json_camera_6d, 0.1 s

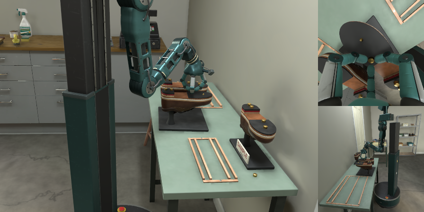R 160 -68 1420, -2 90 44, -93 14 -33, 21, tips 0 -18 137, 16 9 137, -16 9 137. Base. Camera 657, 3 -92 -39
{"arm": {"position": [0.160, -0.068, 1.420], "rotation": [0.356, 0.415, -0.837, -0.934, 0.141, -0.327], "gripper": 0.021, "thumb": [0.000, -0.018, 0.137], "index": [0.016, 0.009, 0.137], "middle": [-0.016, 0.009, 0.137]}, "base": [0.000, 0.000, 0.000]}

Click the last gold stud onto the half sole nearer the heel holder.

{"arm": {"position": [0.160, -0.076, 1.417], "rotation": [0.351, 0.416, -0.839, -0.936, 0.139, -0.323], "gripper": 0.021, "thumb": [0.000, -0.019, 0.137], "index": [0.017, 0.009, 0.137], "middle": [-0.017, 0.009, 0.137]}, "base": [0.000, 0.000, 0.000]}
